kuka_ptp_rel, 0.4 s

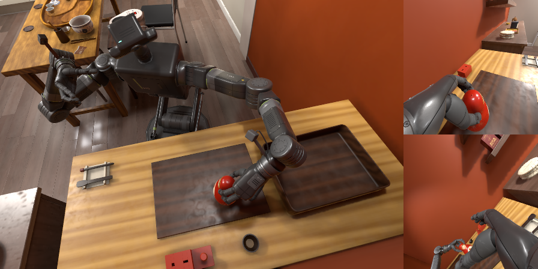R joints 91 38 -11 141 -114 79 -46, 417 -75 345, 14 99 6, 99 -14 -5, 96, tips 15 -12 123, 21 106 124, 4 106 125, -13 107 122, -28 104 102. L joints -43 118 77 52 135 -83 -17, 607 432 150, -17 -48 -86, -94 35 -1, 50, tips 16 -15 124, 24 -79 126, 6 -80 125, -10 -43 56, -22 -41 51. Torso joints 80. Base. Camera 825 419 795, -52 -14 -85, -18 98 -5

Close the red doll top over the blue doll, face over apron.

R: PTP_REL {A1 0.07, A2 0.08, A3 0.16, A4 0.13, A5 0.15, A6 0.08, A7 0.12}
L: PTP_REL {A1 1.40, A2 0.92, A3 0.03, A4 -1.32, A5 -0.18, A6 -1.44, A7 0.62}
L: GRIP(34.6)
L: SET_thumb({thumb_x 0.3, thumb_y -3.0, thumb_z -1.1})
L: SET_index({index_x 0.2, index_y 1.6, index_z -1.1})
L: SET_middle({middle_x -0.3, middle_y 1.3, middle_z -0.2})
